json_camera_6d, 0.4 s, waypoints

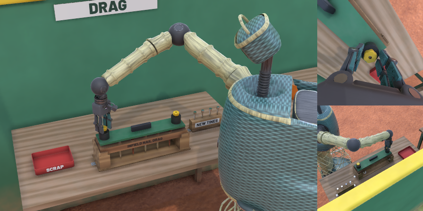R -279 108 2059, 1 86 50, -61 40 -68, 44. Camera 2116, 0 -86 -51
{"arm": {"position": [-0.279, 0.108, 2.059], "rotation": [0.793, 0.301, -0.529, -0.609, 0.403, -0.683], "gripper": 0.044}}

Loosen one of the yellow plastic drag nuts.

{"arm": {"position": [-0.278, 0.107, 2.058], "rotation": [0.079, 0.504, -0.860, -0.997, 0.049, -0.063], "gripper": 0.044}}
